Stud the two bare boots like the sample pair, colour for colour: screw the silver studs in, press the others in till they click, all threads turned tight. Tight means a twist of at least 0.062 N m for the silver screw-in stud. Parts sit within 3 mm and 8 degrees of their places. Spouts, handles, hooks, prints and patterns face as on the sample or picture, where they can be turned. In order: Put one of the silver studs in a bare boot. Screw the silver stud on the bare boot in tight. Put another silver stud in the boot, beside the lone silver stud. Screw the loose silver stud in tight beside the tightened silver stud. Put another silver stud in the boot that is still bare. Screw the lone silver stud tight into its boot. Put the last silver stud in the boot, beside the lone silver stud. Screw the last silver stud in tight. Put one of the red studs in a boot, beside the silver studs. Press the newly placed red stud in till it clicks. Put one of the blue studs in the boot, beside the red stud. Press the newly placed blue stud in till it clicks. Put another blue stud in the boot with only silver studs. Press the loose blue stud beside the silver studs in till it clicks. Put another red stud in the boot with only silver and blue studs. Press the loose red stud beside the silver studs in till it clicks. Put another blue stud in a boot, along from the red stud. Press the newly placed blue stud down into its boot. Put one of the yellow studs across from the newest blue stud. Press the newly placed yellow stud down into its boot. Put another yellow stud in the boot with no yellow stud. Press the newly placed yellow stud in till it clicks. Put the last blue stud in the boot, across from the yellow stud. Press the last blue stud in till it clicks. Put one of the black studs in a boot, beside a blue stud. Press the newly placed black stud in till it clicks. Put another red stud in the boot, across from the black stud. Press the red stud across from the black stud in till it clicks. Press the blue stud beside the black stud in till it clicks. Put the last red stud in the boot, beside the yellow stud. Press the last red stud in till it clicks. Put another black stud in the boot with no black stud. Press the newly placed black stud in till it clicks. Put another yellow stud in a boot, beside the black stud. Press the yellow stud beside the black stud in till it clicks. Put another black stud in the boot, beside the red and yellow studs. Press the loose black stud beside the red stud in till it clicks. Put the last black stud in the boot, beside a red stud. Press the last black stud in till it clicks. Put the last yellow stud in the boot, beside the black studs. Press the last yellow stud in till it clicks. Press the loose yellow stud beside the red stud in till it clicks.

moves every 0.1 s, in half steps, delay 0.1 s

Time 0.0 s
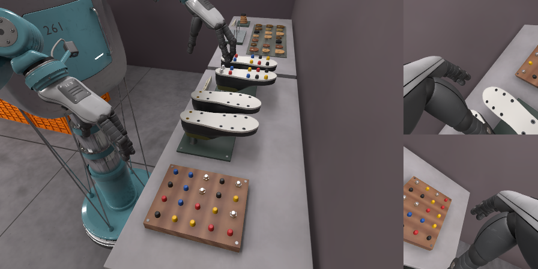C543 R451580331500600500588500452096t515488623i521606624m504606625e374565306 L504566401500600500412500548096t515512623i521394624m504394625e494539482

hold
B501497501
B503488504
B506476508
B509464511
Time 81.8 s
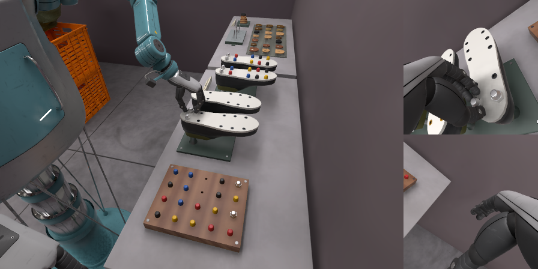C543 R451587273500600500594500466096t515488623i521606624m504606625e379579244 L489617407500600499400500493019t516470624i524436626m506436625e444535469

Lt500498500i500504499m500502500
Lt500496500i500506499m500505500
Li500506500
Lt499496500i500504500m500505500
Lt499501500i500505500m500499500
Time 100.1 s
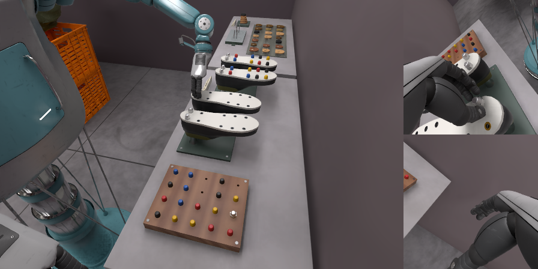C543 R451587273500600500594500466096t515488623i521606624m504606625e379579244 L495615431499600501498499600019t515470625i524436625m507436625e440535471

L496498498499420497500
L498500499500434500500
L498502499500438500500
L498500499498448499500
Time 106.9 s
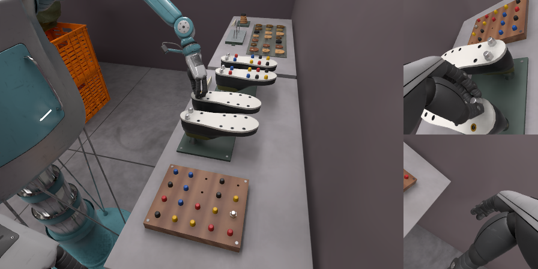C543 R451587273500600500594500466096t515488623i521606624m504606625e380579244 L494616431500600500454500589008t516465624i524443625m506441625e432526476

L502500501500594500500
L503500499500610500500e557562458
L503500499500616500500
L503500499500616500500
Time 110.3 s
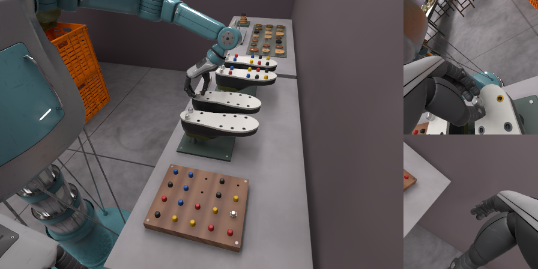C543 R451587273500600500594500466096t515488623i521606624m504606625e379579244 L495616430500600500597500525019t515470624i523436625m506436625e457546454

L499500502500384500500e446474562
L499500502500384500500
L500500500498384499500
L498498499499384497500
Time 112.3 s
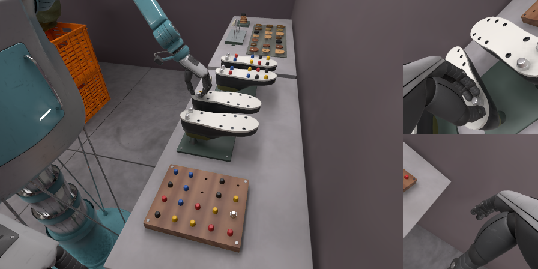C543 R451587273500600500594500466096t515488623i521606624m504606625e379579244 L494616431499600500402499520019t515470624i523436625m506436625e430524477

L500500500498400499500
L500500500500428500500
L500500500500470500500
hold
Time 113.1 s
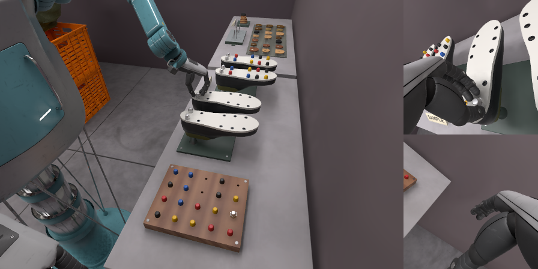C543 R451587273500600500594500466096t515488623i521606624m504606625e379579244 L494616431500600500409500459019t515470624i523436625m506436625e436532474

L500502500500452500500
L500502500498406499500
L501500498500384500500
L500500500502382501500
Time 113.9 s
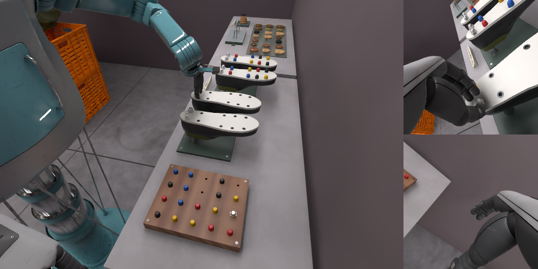C543 R451587273500600500594500466096t515488623i521606624m504606625e379579244 L494616431500600499502499400019t515470624i523436625m506436625e450550459

L500506500502446501500
hold
L500500500500498500500
hold
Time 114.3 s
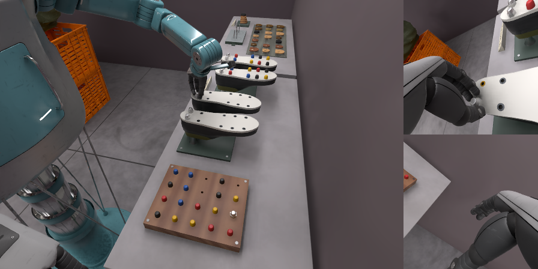C543 R451587273500600500594500466096t515488623i521606624m504606625e379579244 L495617430500600500543500410019t515470624i523436625m506436625e454553454

hold
Lt500495500i500504500m500505500
hold
Lt500495500i500504500m500505500
Lt499500500i500504500m500501500
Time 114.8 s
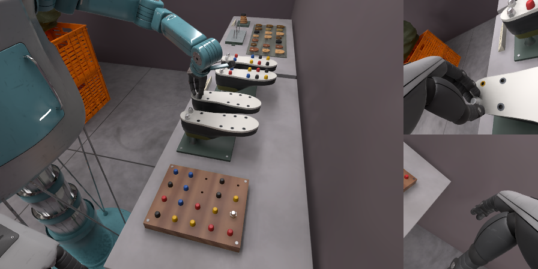C543 R451587273500600500594500466096t515488623i521606624m504606625e379579244 L495616430500600500543500410013t515467625i523439625m506439626e454553453

Lt500493498i500502499m500504498
Lt501485495i499505498m499507497
Lt502482493i499506497m499508496
Lt502483494
L499500502500520500500t501487496i499506498
L499500502500552500500m500506497
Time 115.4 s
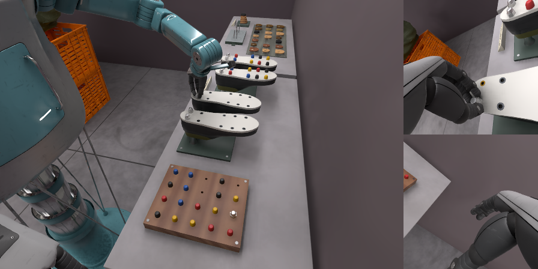C543 R451587273500600500594500466096t515488623i521606624m504606625e379579244 L495616430500600500543500410009t515465624i524440625m506441625e454553453

L499500502500584500500
L499500502500604500500t501486495
L499500502500614500500t501484494i498507498m500507497
L499500502500616500500t502482494i498508498m500508497
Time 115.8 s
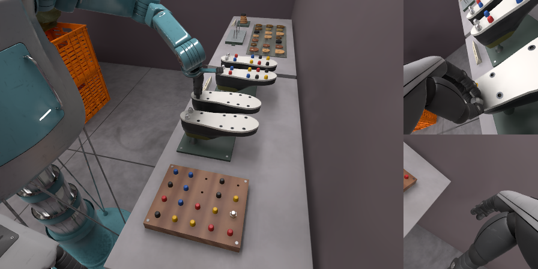C543 R451587273500600500594500466096t515488623i521606624m504606625e379579244 L495616430500600500491500400009t515465624i524441625m506442625e450549460

L501500503500616500500t502481493i498509497
L501502503500618500500
L501502503500618500500t501481493m500508496
L501502503500618500500
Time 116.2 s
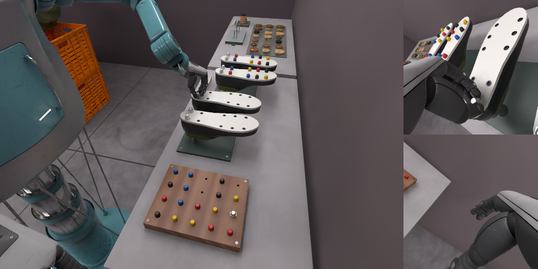C543 R451587273500600500594500466096t515488623i521606624m504606625e379579244 L494617430500600500419500441009t516465624i523441625m506442625e439537472

L501500503500608500500
L500500500500588500500
L500502500499572502500
L499502502499564502500
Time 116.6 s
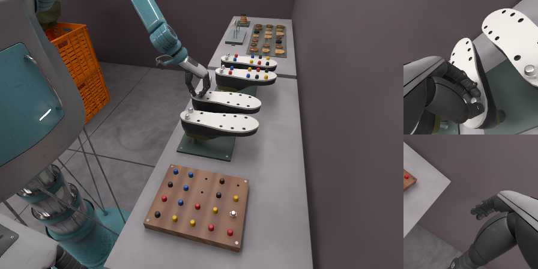C543 R451587273500600500594500466096t515488623i521606624m504606625e379579244 L494617430500600501401500513009t516465624i523440625m506442625e430525477

L500502500498552499500
L500502500498540499500
L500502500500534500500
L502502501502534501500
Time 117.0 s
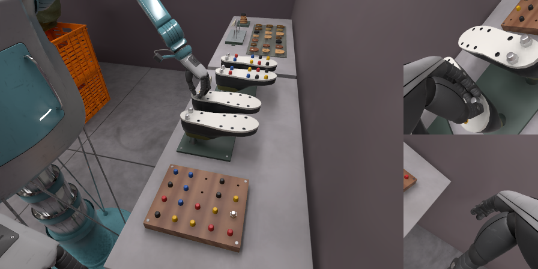C543 R451587273500600500594500466096t515488623i521606624m504606625e379579244 L494617431500600500413500550009t515464624i523440625m506441625e430523477

L502502501500534500500
L502502501500532500500
L502502501500534500500
L502502501500544500500
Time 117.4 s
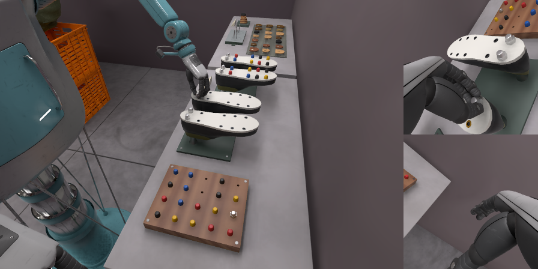C543 R451587273500600500594500466096t515488623i521606624m504606625e379579244 L494617431500600500427500569009t516465624i523440625m506441625e431523477

L500502500500556500500
L500500500500564500500
L501500498500572500500
L501502498500590500500
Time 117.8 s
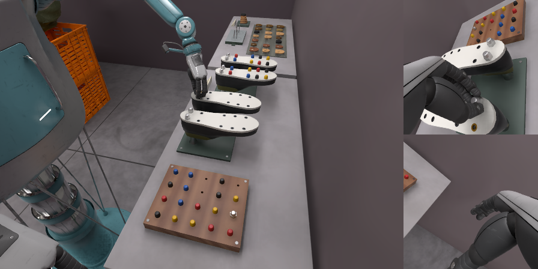C543 R451587273500600500594500466096t515488623i521606624m504606625e379579244 L494617431500600500457500590009t516465624i523440625m506441625e433528476

L501502498500608500500e553564460
L501502498500616500500
L501502498500618500500
L500502500503618499500
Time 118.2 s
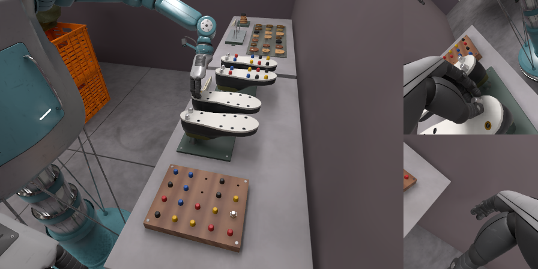C543 R451587273500600500594500466096t515488623i521606624m504606625e379579244 L495617431500600499528501596009t516465624i523440625m506442625e443540468

L500502500503620499500
L498502499503620499500
L498502499502618501500t500482494e543506450
L500502500502618501500
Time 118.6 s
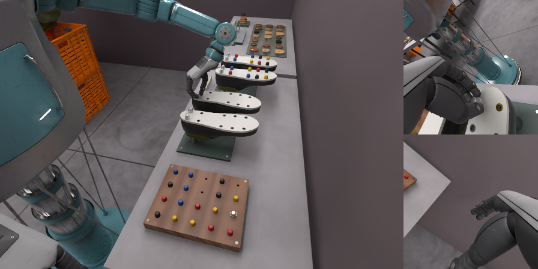C543 R451587273500600500594500466096t515488623i521606624m504606625e379579244 L495617431501600499591500542009t516465624i523440625m506442625e455548456

L500500500503614499500
L500500500503604499500e512488490
L500500500503584499500e511478497
L500500500503548499500
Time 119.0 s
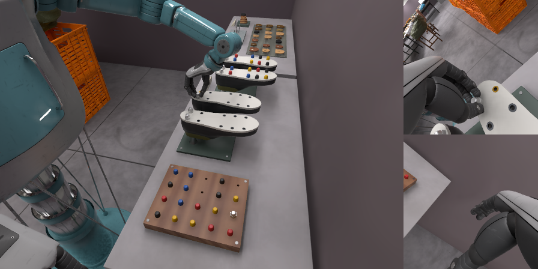C543 R451587273500600500594500466096t515488623i521606624m504606625e379579244 L495617430500600499593500464009t515465624i523440625m506442625e460547450

hold
Lt500483494m500508497
L499502502500500500500t499488496i499507498m500505498
hold
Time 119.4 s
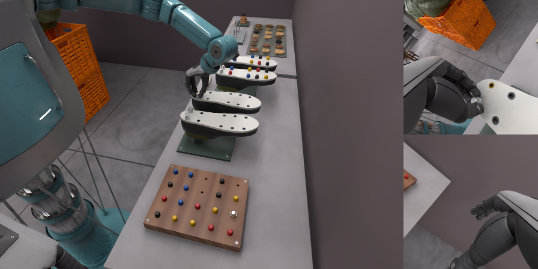C543 R451587273500600500594500466096t515488623i521606624m504606625e379579244 L495617430500600500583500445009t515465624i523440625m506442625e460545450

Lt500488496
Lt500494498i499503499m500502499
Lt501500500i500499500m500499500
Lt500501500
Lt500501500i500498500m500498500
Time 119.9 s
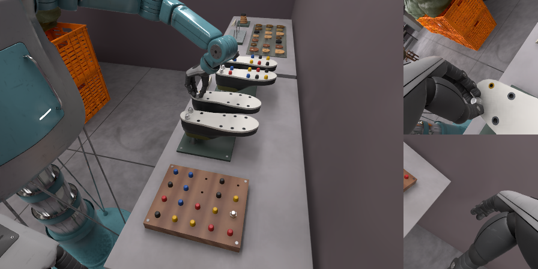C543 R451587273500600500594500466096t515488623i521606624m504606625e379579244 L495617430500600500583500445012t515467625i524440625m506441625e460545451

Lt500501500i500497500m500498500
L500500500t500502500i500496500m500496500
Lt500502500i500498500
Li500501500
Li500501500
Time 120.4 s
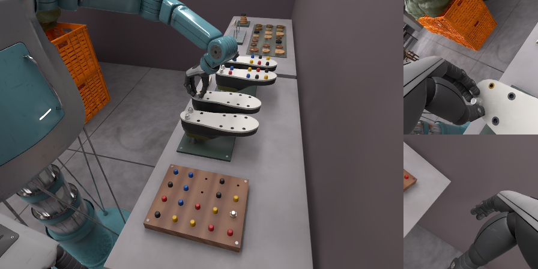C543 R451587273500600500594500466096t515488623i521606624m504606625e379579244 L495617430500600500583500445018t515469625i524436625m506437625e460545451

hold
L500498500500474500500i500499500
L500496500500438500500
L502496501500408500500
L502498501500392500500
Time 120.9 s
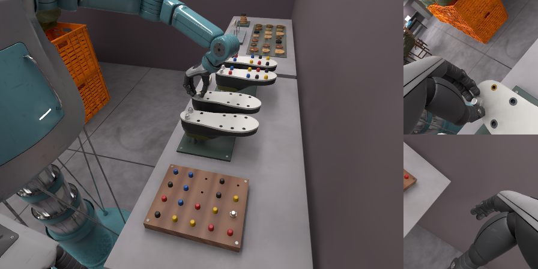C543 R451587273500600500594500466096t515488623i521606624m504606625e379579244 L494616430500600500593500463018t515470625i524436625m506436625e460545450

L499500502500384500500e480494528
L499500502500382500500
L499498502500382500500
L500498500498382499500
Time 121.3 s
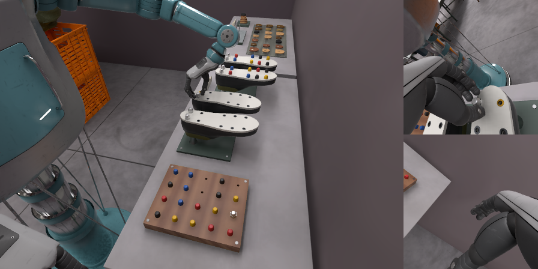C543 R451587273500600500594500466096t515488623i521606624m504606625e379579244 L495616430500600500590500543019t515470625i524436625m506436625e456545456

L500498500498382499500
L499500502500382500500
L499500502500382500500
L498500499498382499500
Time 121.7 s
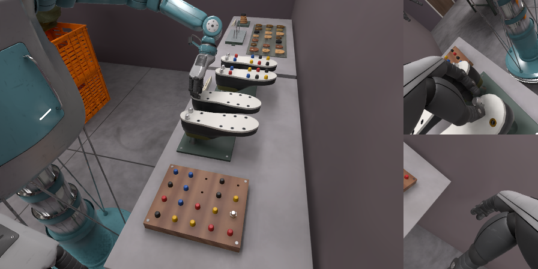C543 R451587273500600500594500466096t515488623i521606624m504606625e379579244 L495616431500600501527499596019t515470625i524436625m506436625e443539468

L498498499498400499500
L496500498498426499500
L498500499501442498500
L498502499501444498500
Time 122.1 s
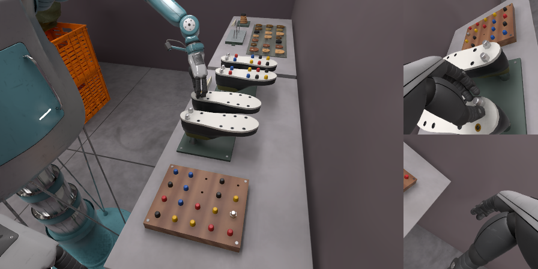C543 R451587273500600500594500466096t515488623i521606624m504606625e379579244 L495616431499600500456500590019t515470625i524436625m506436625e433528476

L498500499500448500500
L498498499498458499500
L499498497498464499500
L499500497500466500500
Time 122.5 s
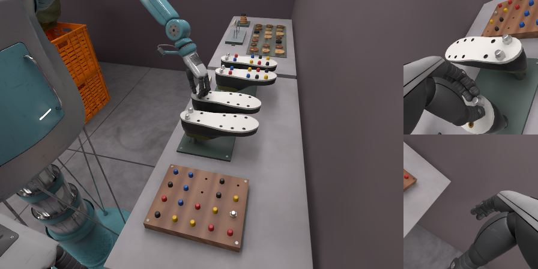C543 R451587273500600500594500466096t515488623i521606624m504606625e379579244 L494616431500600500425500567019t515470625i524436625m506436625e430523477

L498500499499466502500e493504505
L500500500500464500500
L502500501500464500500
L502500501500456500500
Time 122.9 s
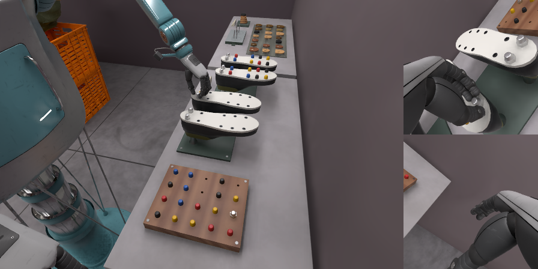C543 R451587273500600500594500466096t515488623i521606624m504606625e380580244 L494616430499600500413499549019t515470625i524436625m506436625e429523477

L500500500500440500500
L503500499499428497500
L503500499499420497500
L501506498500416500500
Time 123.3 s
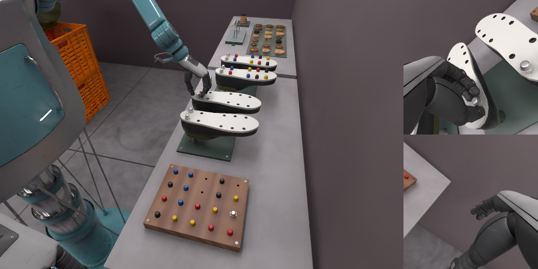C543 R451587273500600500594500466096t515488623i521606624m504606625e380579244 L494616431500600500401500511019t515470625i524436625m506436625e430525477

L501506498500428500500
L500504500500460500500
hold
hold
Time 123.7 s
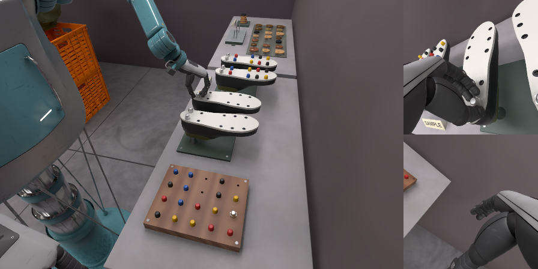C543 R451587273500600500594500466096t515488623i521606624m504606625e380579244 L494617430500600500407500464019t515470625i524436625m506436625e435532474

hold
Lt500497500i500502500m500502500
Lt500494500i500505500m500505500
Lm500505500
Lt500500499i500505500m500505500
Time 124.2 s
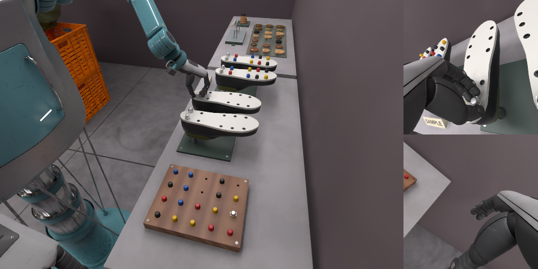C543 R451587273500600500594500466096t515488623i521606624m504606625e380579244 L494617430500600500407500464015t515468625i524438625m506438625e435532474

Lt500496498i500502499m500502499
Lt501488496i499505498m500504497
Lt502480494i498507497m500507496
Lt502479493i498509497m500508496
L500500500500504500500
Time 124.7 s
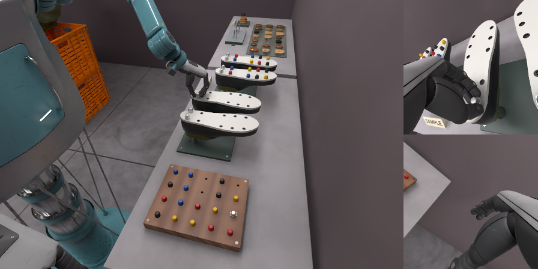C543 R451587273500600500594500466096t515488623i521606624m504606625e380579244 L494617430500600500407500464010t515465624i524440625m506441625e435532474

L502500501500532500500
L502500501500564500500
L502500501500582500500
L500502500500588500500
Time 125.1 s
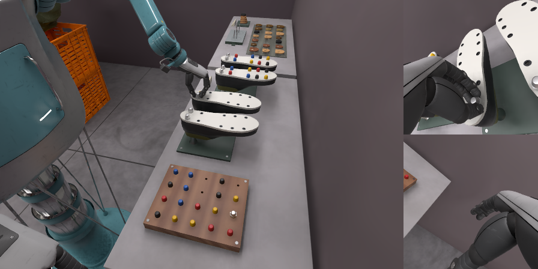C543 R451587273500600500594500466096t515488623i521606624m504606625e380579244 L494617431500600500400500501010t515465624i524440625m507441625e431527477

L500502500500582500500
L500500500500560500500
L500500500500540500500
Re499500502 L501500498500534500500e509490496
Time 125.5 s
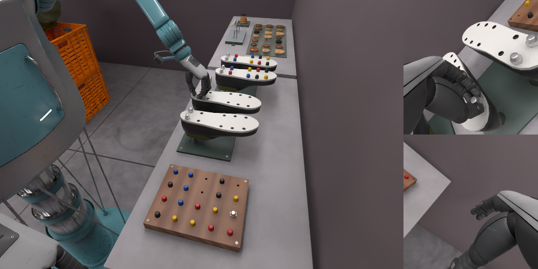C543 R451587273500600500594500466096t515488623i521606624m504606625e380579244 L494617431499600500409499542009t516465624i524440625m507441625e429524477

L499500497500532500500
L499500497500532500500
L501500498500532500500
L500500500500532500500
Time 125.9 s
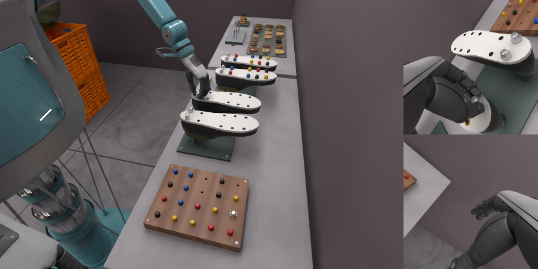C543 R451587273500600500594500466096t515488623i521606624m504606625e379579245 L494617431499600500421499562009t517465624i524440625m506442625e431522477

L498500499500538500500t498482493
L499500497500546500500
L499500497500550500500
L497500496498552499500t494482493i499511496
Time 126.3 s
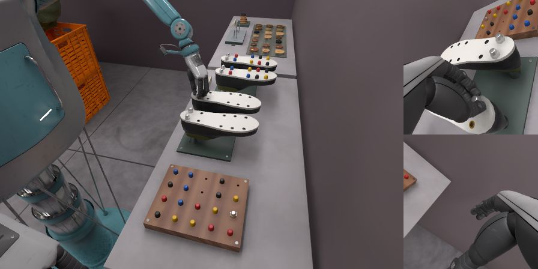C543 R451587273500600500594500466096t515488623i521606624m504606625e379579245 L495617431500600500442499581008t521464624i523439625m506443624e432525476

L496500495500556500500t492482493m500505498
L496500495500570500500t490483493m500504498
L496500495500576500500
L495500497499550502500t486483493i498511496m500502498
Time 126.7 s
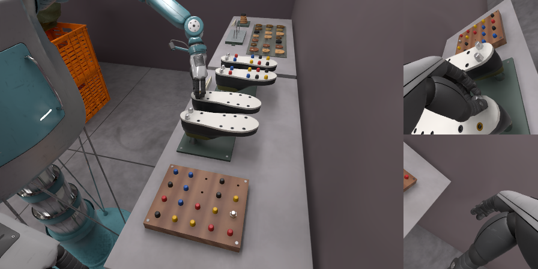C543 R451587273500600500594500466096t515488623i521606624m504606625e379579245 L495617431500600500482500598006t524463624i524440625m506445624e435532474

L496500498501520503500
L496500498502506501500
hold
Lt489484494i498510496m501502499
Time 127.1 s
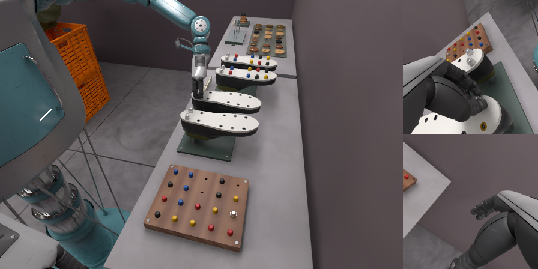C543 R451587273500600500594500466096t515488623i521606624m504606625e379579245 L495617431500600500497500600006t524463623i525439625m505445624e437536473

Lt494493498i499505499m500501500
Lt500501500i500500501m500499500
Li500499500
Lt499502500i500498500m500498500
Lt499502500i500497499m500497500
Lt499503500i500496500m500495501
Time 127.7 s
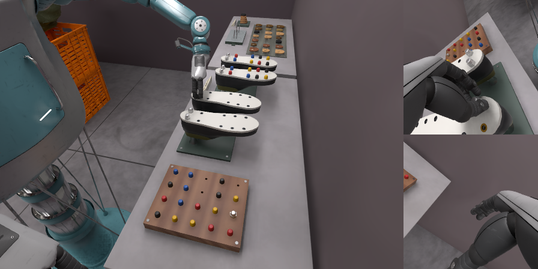C543 R451587273500600500594500466096t515488623i521606624m504606625e379579245 L495617430500600500497500600010t525465624i525438626m505444623e437536472

Lt495507500i500496500m501490501
Lt492507500i499497500m501489501
Lt493505501m501493501
Lt495502501m501498501
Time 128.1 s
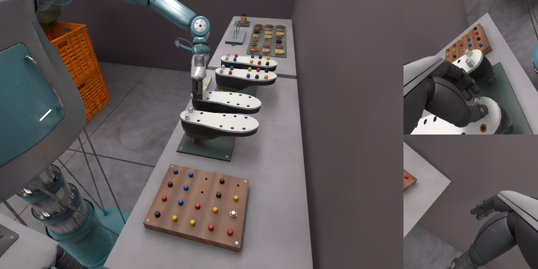C543 R451587273500600500594500466096t515488623i521606624m504606625e379579245 L494617430500600500497500600024t519472624i524434625m506433624e437536472

L502490501
L500476500m500501500
L504462488t499500500m500501500
L507454470
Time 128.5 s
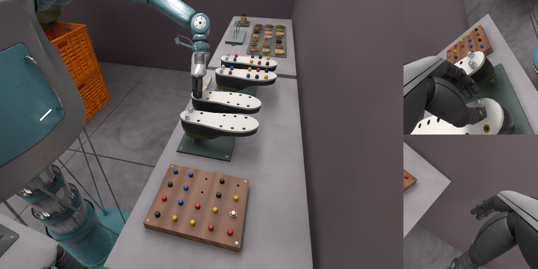C543 R451587273500600500594500466096t515488623i521606624m504606625e379579245 L495614430500600500498500600026t516473625i524433625m506433625e437535473

L512460443500496500500
L519474413500492500500
L524490395500488500500
L525500389500484500500
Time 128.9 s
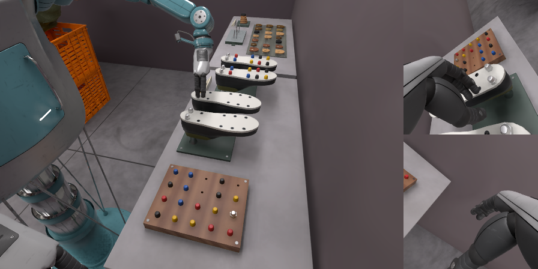C543 R451587273500600500594500466096t515488623i521606624m504606625e379579245 L499607413500600500492500600025t515473625i524433625m507433625e441538470

L525508389500480500500
L524512388498480499500
L524516388498478499500
L524520391500478500500
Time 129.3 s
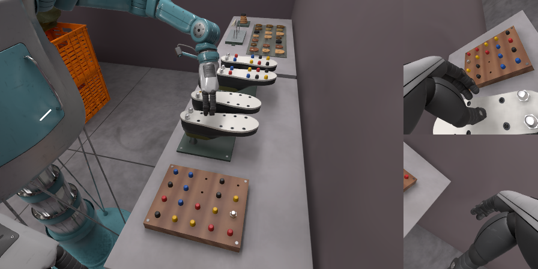C543 R451587273500600500594500466096t515488623i521606624m504606625e379579245 L504609390500600500478500598025t515473625i524433625m507433625e449548461

L524526391500478500500
L525528393498476499500
L523530394498476499500
L523532394500476500500
